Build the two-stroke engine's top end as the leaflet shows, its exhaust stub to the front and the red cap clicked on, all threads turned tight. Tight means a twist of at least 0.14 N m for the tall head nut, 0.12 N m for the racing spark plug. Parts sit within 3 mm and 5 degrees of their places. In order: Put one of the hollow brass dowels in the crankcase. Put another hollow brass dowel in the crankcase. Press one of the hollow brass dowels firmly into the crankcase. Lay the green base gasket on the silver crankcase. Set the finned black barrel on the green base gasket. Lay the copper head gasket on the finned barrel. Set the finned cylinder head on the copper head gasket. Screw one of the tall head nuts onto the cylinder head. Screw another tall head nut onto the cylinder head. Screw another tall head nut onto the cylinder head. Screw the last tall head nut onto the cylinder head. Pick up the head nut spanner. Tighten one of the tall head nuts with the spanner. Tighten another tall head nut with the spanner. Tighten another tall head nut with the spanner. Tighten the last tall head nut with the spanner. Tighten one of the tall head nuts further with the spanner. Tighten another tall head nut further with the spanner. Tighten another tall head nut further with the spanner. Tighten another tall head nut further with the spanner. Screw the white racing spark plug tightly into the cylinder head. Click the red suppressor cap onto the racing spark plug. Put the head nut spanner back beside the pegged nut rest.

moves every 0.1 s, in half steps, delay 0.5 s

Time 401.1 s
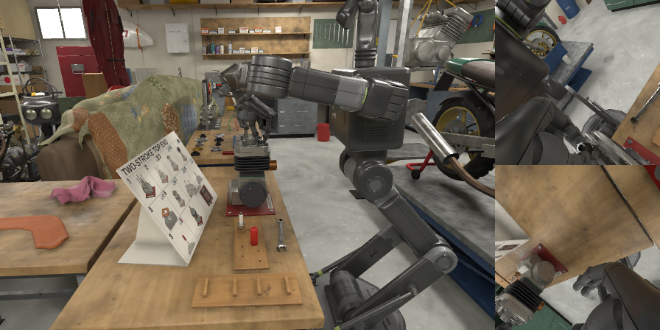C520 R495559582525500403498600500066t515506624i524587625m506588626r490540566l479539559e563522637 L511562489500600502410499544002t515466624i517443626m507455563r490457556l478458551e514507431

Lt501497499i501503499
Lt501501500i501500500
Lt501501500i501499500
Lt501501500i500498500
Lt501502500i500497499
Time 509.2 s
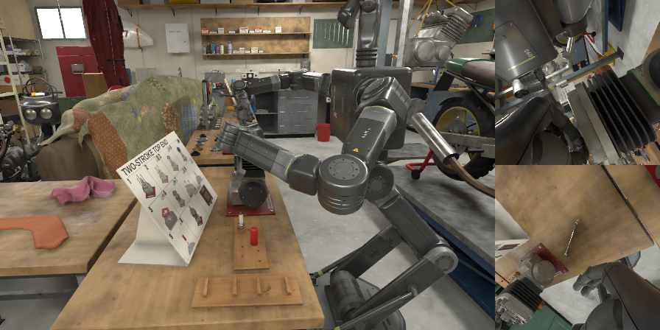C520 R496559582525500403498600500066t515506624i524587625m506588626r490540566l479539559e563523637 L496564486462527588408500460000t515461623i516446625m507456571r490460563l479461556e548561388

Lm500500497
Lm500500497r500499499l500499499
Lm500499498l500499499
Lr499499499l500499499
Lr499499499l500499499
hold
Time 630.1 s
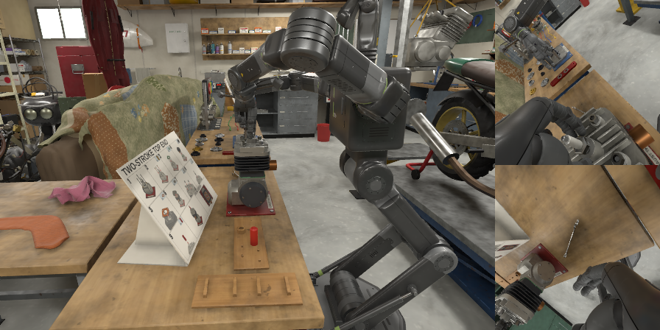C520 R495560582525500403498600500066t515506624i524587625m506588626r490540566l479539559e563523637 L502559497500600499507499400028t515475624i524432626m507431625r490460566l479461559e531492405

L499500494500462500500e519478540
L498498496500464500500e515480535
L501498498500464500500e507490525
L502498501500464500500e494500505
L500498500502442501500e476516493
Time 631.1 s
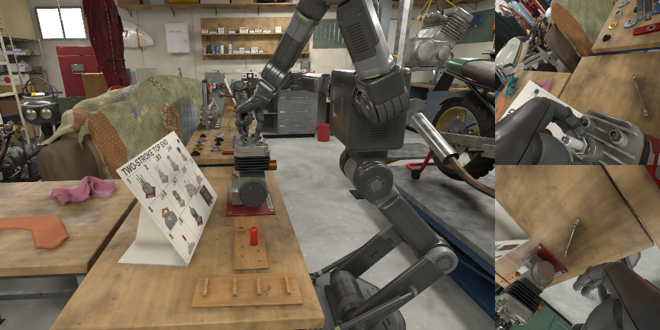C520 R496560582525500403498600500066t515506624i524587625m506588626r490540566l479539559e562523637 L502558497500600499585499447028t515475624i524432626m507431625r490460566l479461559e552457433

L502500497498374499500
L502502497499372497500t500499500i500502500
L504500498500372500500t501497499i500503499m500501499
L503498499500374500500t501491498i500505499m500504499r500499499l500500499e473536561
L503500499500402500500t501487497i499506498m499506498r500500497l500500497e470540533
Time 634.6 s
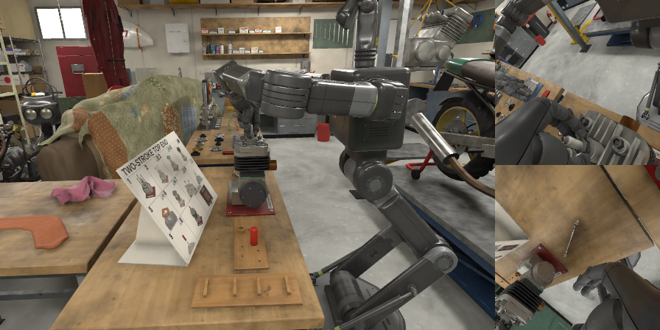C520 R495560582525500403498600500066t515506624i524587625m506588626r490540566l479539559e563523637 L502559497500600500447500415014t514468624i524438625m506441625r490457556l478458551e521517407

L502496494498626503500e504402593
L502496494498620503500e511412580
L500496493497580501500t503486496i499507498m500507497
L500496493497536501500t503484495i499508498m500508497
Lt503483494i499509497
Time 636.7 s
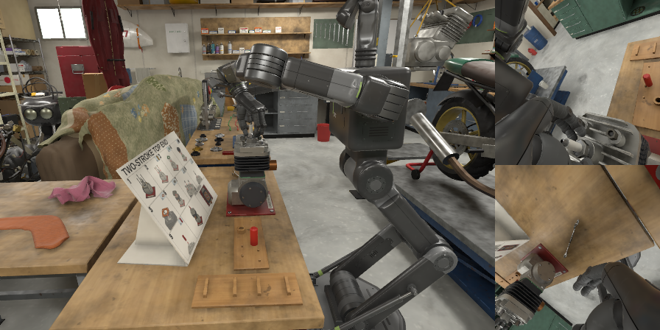C520 R495560582525500403498600500066t515506624i524587625m506588626r490540566l479539559e562523637 L502559497501600500423501564029t515476624i524433625m506431624r490458559l478459554e513504446

L501500496500400500500r500501501l500500501
L501498498500384500500r500501501e508500435
L502498497500382500500
L504498498502380501500
L504498498503382499500
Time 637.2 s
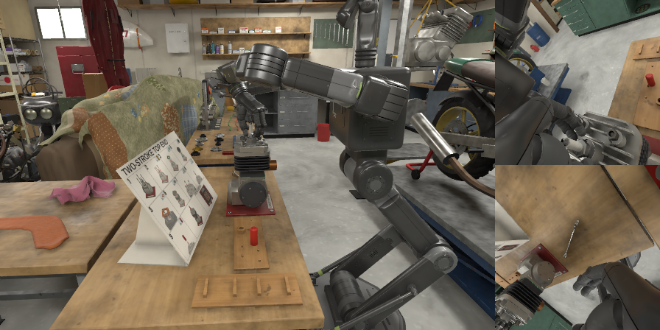C520 R495560582525500403498600500066t515506624i524587625m506588626r490540566l479539559e563523637 L502559497500600500418500557028t515475625i524432625m506432625r490459565l479461559e513504445

L502496497503382499500
L501496498500382500500
L501498498500382500500e553468415
L503498499500382500500
L504498498502382501500e567426449
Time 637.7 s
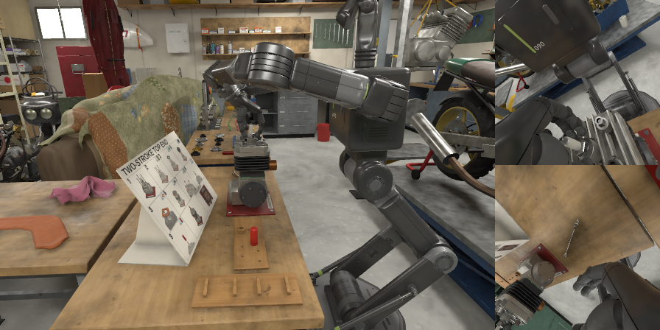C520 R495560582525500403498600500066t515506624i524587625m506588626r490540566l479539559e563523637 L502559497500600499405500468028t515475624i524432625m506432625r490460566l478461559e515504430

L504496498502386501500
L503498499501390503500e571370520
L503496499502402501500
L503496499502426501500
L501496498502448501500
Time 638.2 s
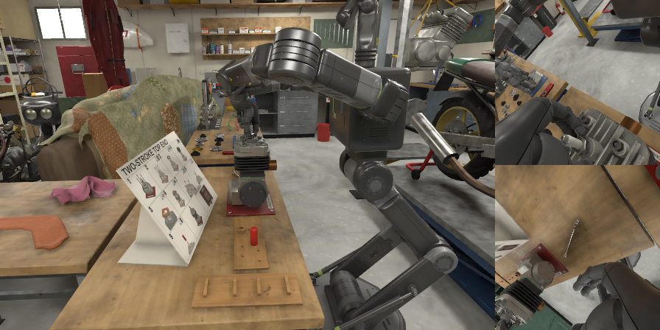C520 R495560582525500403498600500066t515506624i524587625m506588626r490540566l479539559e563523637 L502559497501600499473499404028t515475624i524432625m506432625r490460566l478461559e526499409

L501498498500460500500
L501498496500462500500e543436583
L501498496500462500500e531458560
L501498498500464500500e519476542
L501498498500458500500e511484530
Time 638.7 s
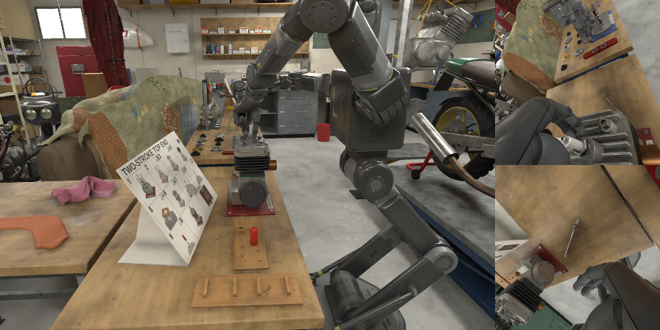C520 R496560582525500403498600499066t515506624i524587625m506588626r490540566l479539559e562523637 L502559497500600500547500412028t515475624i524432625m506432625r490460566l478461559e541472414

L501498498500452500500e498498513
L500498500500446500500e483510496
L500498500502444501500e472520491
L501498498502454501500e476518496
L499498497502472501500
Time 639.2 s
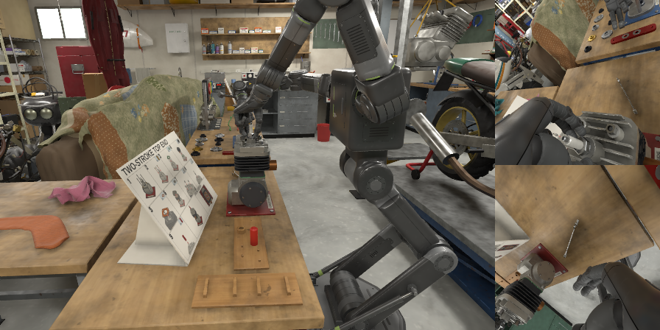C520 R496560582525500403498600500066t515506624i524587625m506588626r490540566l479539559e562523637 L502559497500600500572500430028t515475624i524432625m506432625r490460566l478461559e550459430

hold
hold
hold
L504498498t500498500i500501501m500502500e495504497
Lt500495500i500503501m500505500e491508492
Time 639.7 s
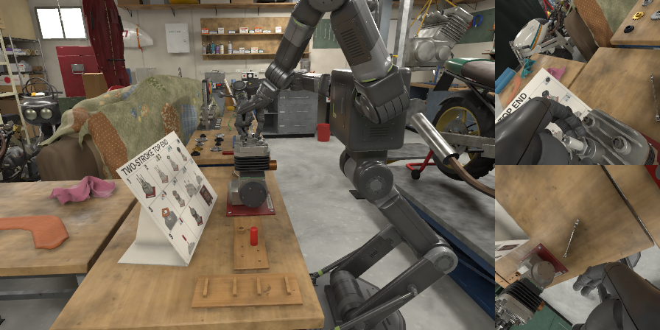C520 R495560582525500403498600500066t515506624i524587625m506588626r490540566l479539559e563523637 L502559497500600500593500464028t515475624i524432625m506432625r490460566l478461559e547461430

Lt500495500i500504500m500505500
Lt500495500i500507500m500505500
Lt500501500i500506500m500505500
L501500498500504500500t500501500i500506500m500505500e496506492
L501500498500528500500t500498499i500503499m500501499e489522463
L502500497500554500500t501485496i499507497m500505497r500500499l501500499
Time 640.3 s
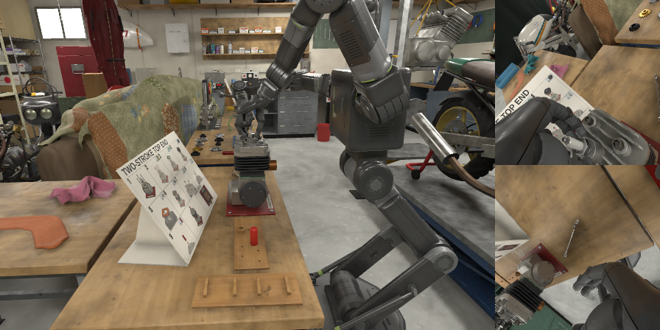C520 R496560582525500403498600500066t515506624i524587625m506588626r490540566l479539559e563523637 L502559497500600500594500466024t515473624i524433626m506434625r490460566l478461559e546462429

L503498495501570498500t503473490i498513495m499510495r500500497l501500497
L502498497500572500500t503472489i497515494m499512494e484546435
L503498499500570500500t502476491m500511495r500500497l501500497e465578420
L503498499502570501500t502474490i496517494m500512495r500500497e453612410
L503496499502560501500t502477492i497515495m500510496r500500497l500500498e456612426
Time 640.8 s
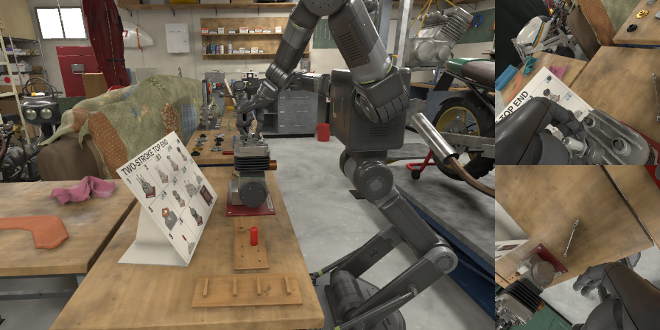C520 R495560582525500403498600500066t515506624i524587625m506588626r490540566l479539559e562523637 L502559497500600500592500461017t515472625i524439626m506440626r490460566l478461559e545463426

L504496498502538501500t503473489i497516494m499511495r500500497l500500498
L504498498500516500500t502478492i498514495m500509496r500500497l500500498
Ll500499498
Lr500499498l500499498
L504498498500502500500t503474489i497517493m499511494
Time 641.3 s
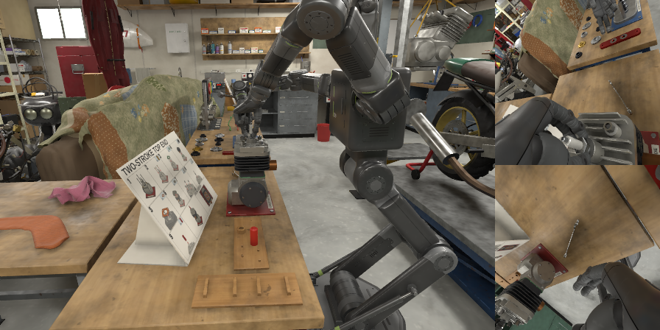C520 R495560582525500403498600500066t515506624i524587625m506588626r490540566l479539559e563523637 L502559497500600500557500418013t515468624i524439626m506441625r490460562l479461556e539478409

L506498499500526500500t503470487i496518492m499513493l500499499e483546486
L504498501500558500500t503469486i496519492m499514493r499499499e463596480
L504498498500584500500t504469486l500499499e448638484
L504498498500602500500r499499499e440636513
L504498498500608500500t503476491i497515495m501509496r500499499l500499499
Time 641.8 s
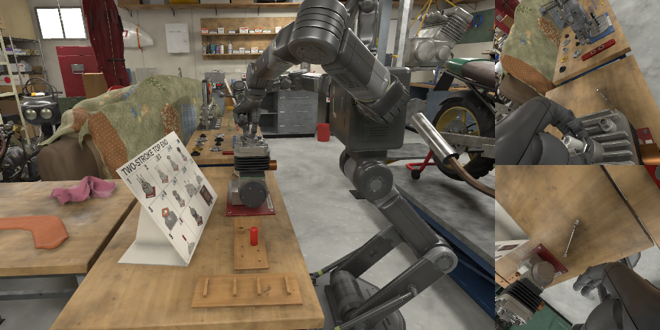C520 R495560582525500403498600500066t515506624i524587625m506588626r490540566l479539559e563523637 L502559497500600500542500409013t515468624i524439626m506441625r491460558l479460552e535488403

L506496499501580498500t503479492r500498499
Lt503477491
Lt503473489i498517493m499511494
Lt503470487i498518493m499512494
L505498496499500502500t504469486i497519492m500513493
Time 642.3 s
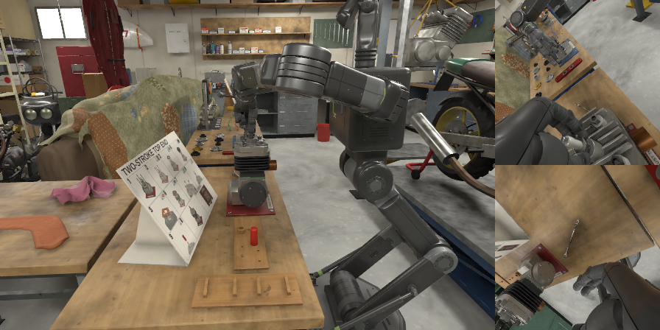C520 R495560582525500403498600500066t515506624i524587625m506588626r490540566l479539559e563523637 L502559497500600500496500400012t515467624i524439626m505441625r490459556l478459551e527509401

hold
hold
L505498496499544502500
L505498496499590502500e461516568
L505498496500622500500
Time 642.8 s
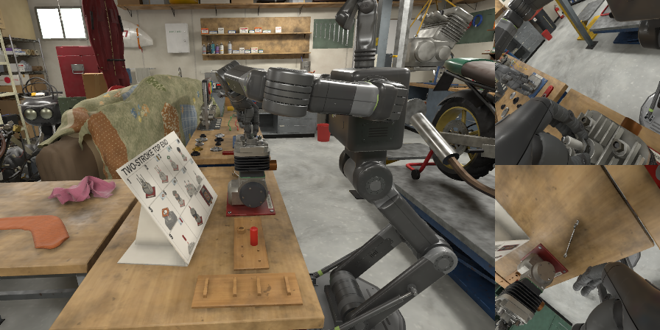C520 R495560582525500403498600500066t515506624i524587625m506588626r490540566l479539559e563523637 L502559497501600500462501407012t514468624i524440626m505441625r490457556l478458550e522516406

L505498496500618500500e456504603
L505496496500582500500t507469486m498514493
hold
L505496493499508502500
hold
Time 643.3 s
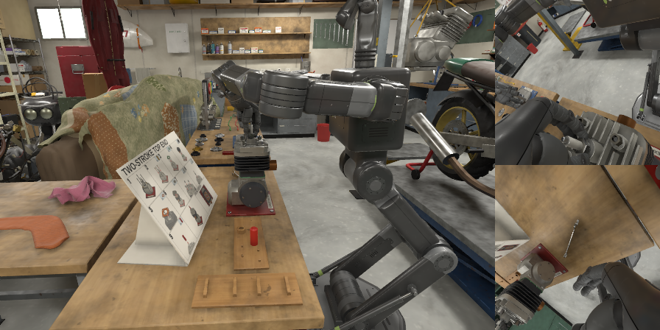C520 R495560582525500403498600500066t515506624i524587625m506588626r490540566l479539559e563524637 L502559497500600500440500420013t513467624i524440626m507440625r490457556l478458550e519518411

hold
L505498496496544502500
L505498496498590503500e483478578
L505498496499622502500e488442596
L503496495499618502500e502414586
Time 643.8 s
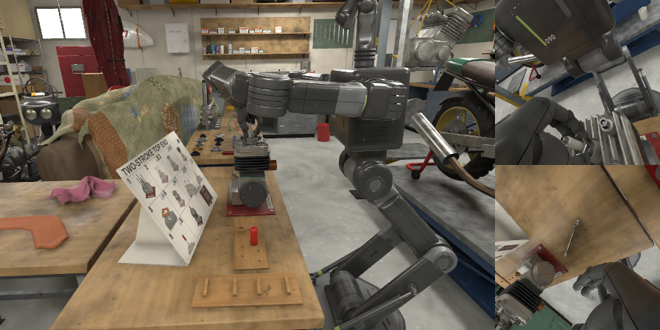C520 R495560582525500403498600500066t515506624i524587625m506588626r490540566l479539559e563523637 L502559497501600501406501465012t514468624i524440626m505442624r490457556l478458550e513519425

L502496494497580501500m501511495
hold
hold
hold
Lt502468486m499510495
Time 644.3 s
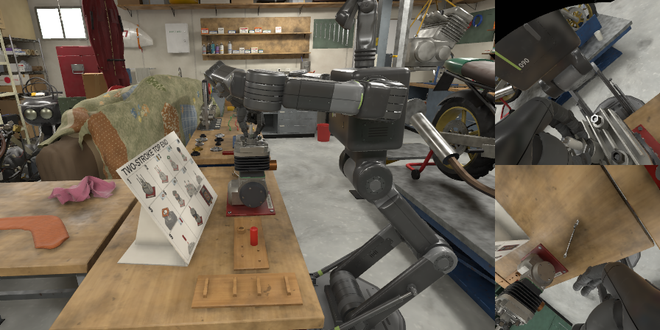C520 R495560582525500403498600500066t515506624i524587625m506588626r490540566l479539559e563523637 L502559497501600501401500510012t516468624i524440626m505443624r490457556l478458550e511515435

Lt501483495i498510497m500505498
Lt501500500i500501500m501500500
Lt501501500i500499500m500499500
Lt500501500i500498500m500499500
L500498493t500501499m500498499
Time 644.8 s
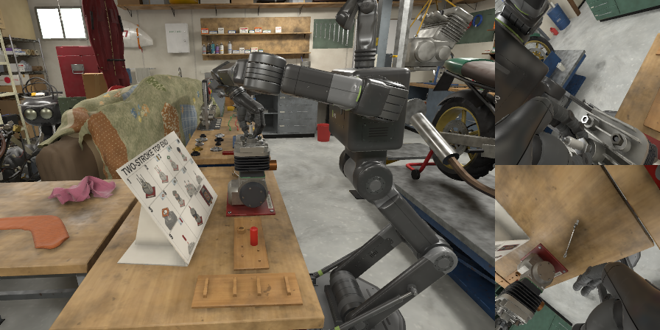C520 R495560582525500403498600500066t515506624i524587625m506588626r490540566l479539559e563523637 L502559498502600501410501544012t517468624i524440626m506443624r490457556l478458550e512508442

Lt501501499i500497499m500497499
Lt500505500i500494500m500491500r500502504l500502503
Lm500490501l500501503
Lt499502500m500493501r500502507l501502506
Lt499499500i500499500m500499501l501501503
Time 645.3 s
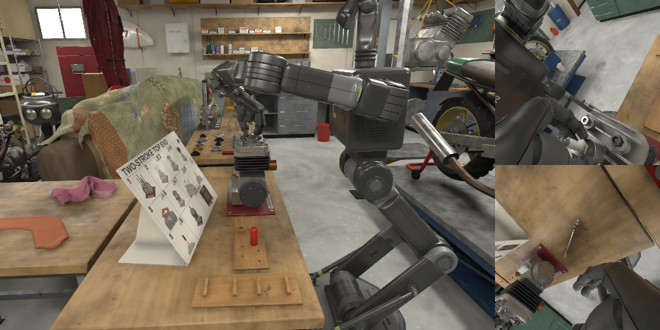C520 R495560582525500403498600500066t515506624i524587625m506588626r490540566l479539559e563523637 L502559497502600500410501544018t516472625i524438626m506441625r490457556l478458550e512508442

Lm500501500r500500504
Lr500500502l500500502
L501498498502478501500r500500502e501496491
L501500498502436501500r500500502e506494463
L502500497502398501500l500500502
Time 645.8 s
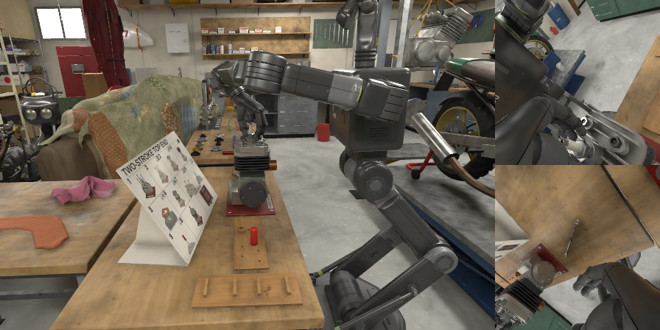C520 R495560582525500403498600500066t515506624i524587625m506588626r490540566l479539559e563523637 L502559497501600500410501544031t516476624i524432626m506430625r490459562l478460555e512508442

L503500495500382500500e516498416
L502498497500378500500l501500501e526492406
L501496498500376500500
L501496498500378500500e543480401
L504496498501378498500e553468405
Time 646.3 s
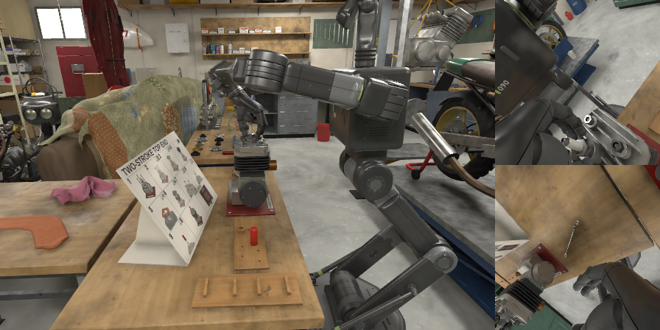C520 R495560582525500403498600500066t515506624i524587625m506588626r490540566l479539559e563523637 L502559497500600500402500520029t515475624i524432626m506431625r490460566l478460558e512507440

L504498498502378501500
L504498498502378501500e565442430
L501498498502382501500t500498500i500503500m500501500
L501496498502390501500t500491498i499506499m500504499r500500499l500500499e566398489
L503496499502404501500t500496500i500504500m500504500r500501500l500501500
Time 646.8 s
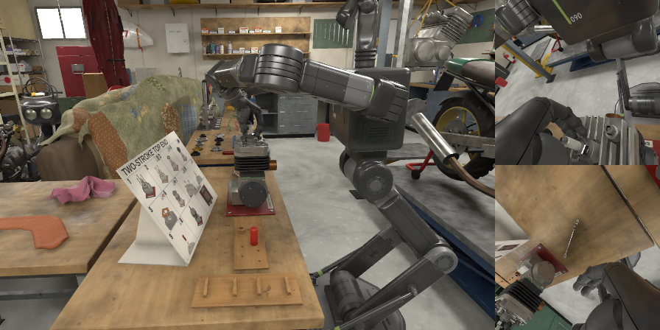C520 R495560582525500403498600500066t515506624i524587625m506588626r490540566l479539559e563523637 L502559497500600499429499430029t515475624i524432626m506431625r490459566l479460559e518505418

L504496498502438501500t500497501i500506500m500504501
L503496499502472501500t500503501i501500500m500504501l500500501
Li500499500m500505500
Lm500506500
Lt500492498i499504499m500503498r500499500
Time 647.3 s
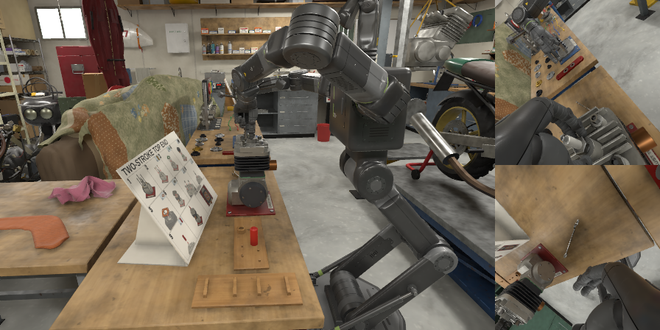C520 R495560582525500403498600500066t515506624i524587625m506588626r490540566l479539559e563523637 L502559497500600499516499401021t515470624i523436625m506434625r490459566l479461559e533490405

Lt502480494i498511497m499508495r500499498l500500498
Lt503471489i498515495m499513493r500500497l501500497
Lt502477492i498512496m499511495r500500497
Lr500500497l501499497
Lr500500497
